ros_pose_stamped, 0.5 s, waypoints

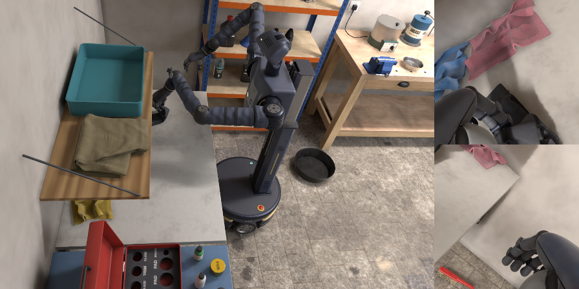R 395 -442 895, 9 1 -100, 99 10 9, 55, tips 15 12 124, 21 82 125, 4 82 125, -13 82 122, -27 84 109. L 594 -103 882, -12 -3 -99, -97 -20 12, 3, tips 15 -40 123, 22 -58 125, 4 -57 125, -13 -52 121, -28 -55 109. Base. Camera 598 1382 2204, -17 -66 -73, -99 10 13
right_pose: {position: {x: 0.3946, y: -0.4415, z: 0.8947}, orientation: {x: 0.670, y: 0.741, z: 0.033, w: 0.029}}
right_gripper: {position: 0.0550}
right_thumb: {thumb_x: 0.0151, thumb_y: 0.0117, thumb_z: 0.1245}
right_index: {index_x: 0.0207, index_y: 0.0817, index_z: 0.1253}
right_middle: {middle_x: 0.0039, middle_y: 0.0817, middle_z: 0.1254}
right_ring: {ring_x: -0.0125, ring_y: 0.0821, ring_z: 0.1216}
right_little: {little_x: -0.0274, little_y: 0.0844, little_z: 0.1093}
left_pose: {position: {x: 0.5945, y: -0.1034, z: 0.8823}, orientation: {x: 0.774, y: -0.630, z: -0.037, w: 0.048}}
left_gripper: {position: 0.0026}
left_thumb: {thumb_x: 0.0153, thumb_y: -0.0400, thumb_z: 0.1232}
left_index: {index_x: 0.0216, index_y: -0.0584, index_z: 0.1252}
left_middle: {middle_x: 0.0041, middle_y: -0.0569, middle_z: 0.1250}
left_ring: {ring_x: -0.0130, ring_y: -0.0524, ring_z: 0.1213}
left_little: {little_x: -0.0280, little_y: -0.0546, little_z: 0.1093}
base: {forward: 0.0000, left: 0.0000, turn_left: 0.000}

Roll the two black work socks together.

right_pose: {position: {x: 0.3948, y: -0.4416, z: 0.8945}, orientation: {x: 0.670, y: 0.741, z: 0.033, w: 0.029}}
right_gripper: {position: 0.0557}
right_thumb: {thumb_x: 0.0151, thumb_y: 0.0119, thumb_z: 0.1245}
right_index: {index_x: 0.0206, index_y: 0.0829, index_z: 0.1251}
right_middle: {middle_x: 0.0039, middle_y: 0.0825, middle_z: 0.1255}
right_ring: {ring_x: -0.0127, ring_y: 0.0817, ring_z: 0.1216}
right_little: {little_x: -0.0272, little_y: 0.0838, little_z: 0.1092}
left_pose: {position: {x: 0.6109, y: -0.0900, z: 0.8573}, orientation: {x: 0.813, y: -0.574, z: -0.054, w: 0.078}}
left_gripper: {position: 0.0000}
left_thumb: {thumb_x: 0.0179, thumb_y: -0.0586, thumb_z: 0.1154}
left_index: {index_x: 0.0204, index_y: -0.0456, index_z: 0.1203}
left_middle: {middle_x: 0.0044, middle_y: -0.0512, middle_z: 0.1226}
left_ring: {ring_x: -0.0129, ring_y: -0.0535, ring_z: 0.1220}
left_little: {little_x: -0.0278, little_y: -0.0555, little_z: 0.1093}
